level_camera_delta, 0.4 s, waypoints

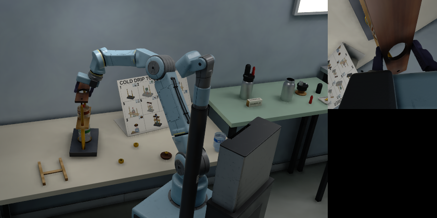R -298 869 1670, -32 95 -3, -94 -32 -10, 57. Base. Camera 1159, 3 49 87, 100 -6 0

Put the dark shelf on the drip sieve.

R500508500500500499490 B500500500
